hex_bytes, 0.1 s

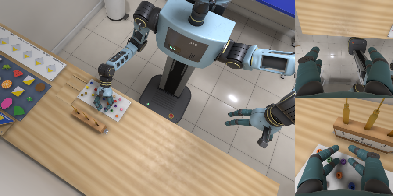R -190 1036 347, -11 66 -74, -99 0 14, 21, tips 19 -19 131, 19 18 131, -19 18 131, -19 -19 131. L 387 623 148, 0 100 0, -89 0 46, 112, tips 19 66 131, 19 -66 131, -19 -66 131, -19 66 131. Base. Camera 1078, 6 93 37, 100 -6 0

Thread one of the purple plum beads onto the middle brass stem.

7D58098108028767FFCF0800800800800800800800800800800800800800800800800800800000800800800800800800800800800800800800800800800
